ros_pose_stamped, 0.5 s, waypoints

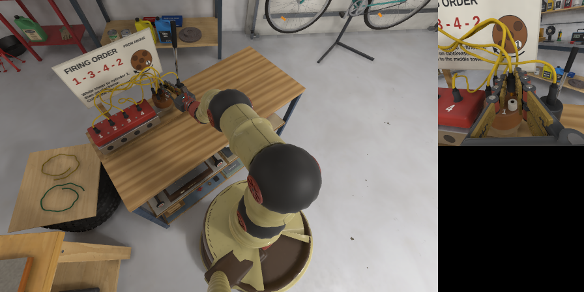R 774 -98 208, 99 14 -9, 14 -99 1, 15. Base. Camera 28 150 958, 37 -30 -88, -62 -79 0
pose: {position: {x: 0.7744, y: -0.0980, z: 0.2083}, orientation: {x: -0.736, y: -0.057, z: -0.673, w: 0.044}}
gripper: {position: 0.0151}
base: {forward: 0.0000, left: 0.0000, turn_left: 0.000}

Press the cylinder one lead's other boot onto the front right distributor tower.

pose: {position: {x: 0.7759, y: -0.0986, z: 0.1863}, orientation: {x: -0.736, y: -0.057, z: -0.673, w: 0.044}}
gripper: {position: 0.0004}
base: {forward: -0.0001, left: 0.0001, turn_left: 0.000}
